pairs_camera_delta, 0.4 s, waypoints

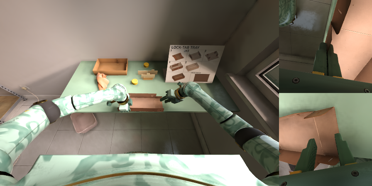R 176 54 671, -50 37 78, 86 31 41, 34. L -74 111 650, 18 55 81, 2 -83 56, 0. Base. Head 0 54. Camera 1393, 0 -58 -81

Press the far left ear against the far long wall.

R: position x=+0 y=+4 z=+7 rotation rx=-0.1 ry=+0.1 rz=-0.1 | L: position x=+0 y=+0 z=+0 rotation rx=+0.0 ry=+0.1 rz=-0.1 grip=-1 | base forward=+0 left=+0 turn_left=+0.0
